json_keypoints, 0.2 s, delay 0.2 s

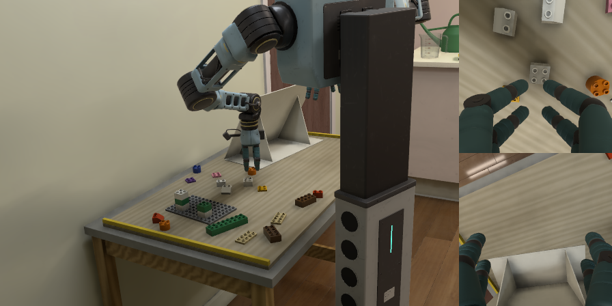R 352 -299 1048, 0 0 -100, 0 100 0, 112, tips 19 -66 131, 19 66 131, -19 66 131, -19 -66 131. L 391 24 847, 0 1 -100, 82 -57 -1, 16, tips 19 16 131, 19 -16 131, -19 -16 131, -19 16 131. Base. Camera -916 1060 1465, 77 -55 -32, -60 -79 -7
{"right": {"points": [352.8, -299.2, 1167.9, 352.4, -365.2, 1047.9, 352.5, -233.5, 1047.8], "thumb": [18.6, -65.9, 131.2], "index": [18.6, 65.7, 131.2], "middle": [-18.6, 65.7, 131.2], "ring": [-18.6, -65.7, 131.2]}, "left": {"points": [391.8, 23.8, 966.6, 406.2, 14.2, 846.4, 376.5, 34.8, 846.7], "thumb": [18.5, 16.3, 131.0], "index": [18.6, -16.1, 131.2], "middle": [-18.6, -15.8, 131.3], "ring": [-18.6, 15.9, 131.2]}, "base": [0.0, 0.0, 0.000]}

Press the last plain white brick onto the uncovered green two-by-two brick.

{"right": {"points": [352.8, -298.6, 1167.8, 352.5, -364.5, 1047.9, 352.5, -232.8, 1047.8]}, "left": {"points": [390.9, 17.1, 955.8, 404.8, 5.5, 835.8, 377.2, 28.5, 835.8], "thumb": [18.5, 16.2, 131.1], "index": [18.6, -16.5, 130.9], "middle": [-18.6, -16.1, 131.4], "ring": [-18.6, 16.2, 131.5]}, "base": [0.0, -0.2, 0.000]}
